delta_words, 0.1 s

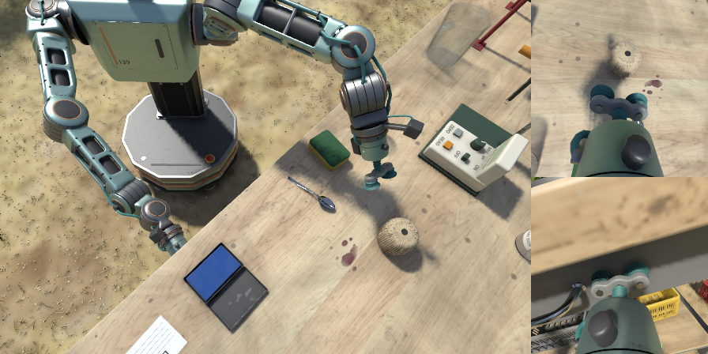R -119 793 124, 64 11 -76, -76 -1 -65, 0. L 273 572 285, 37 75 -55, -83 0 -56, 40. Camera 848, 5 89 45, 100 -6 0

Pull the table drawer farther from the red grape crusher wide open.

R right 6 up 1 near 7 tipaway 0 L left 1
